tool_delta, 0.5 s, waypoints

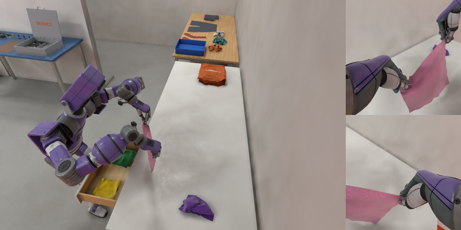R -86 866 687, -3 98 18, 100 3 -3, 0, tips 15 44 124, 22 51 126, 4 44 124, -12 47 122. L -158 849 915, 7 99 -15, -99 9 13, 0, tips 16 -45 125, 22 -54 127, 3 -45 125, -12 -47 122. Base. Camera 1956, 1 66 75, 100 -2 0

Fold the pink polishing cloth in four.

R500502492501494499500t505534481i497476488m501492495r500500500 L498506508498501496500t504461479i496526487m503509494r500499500 B500500500
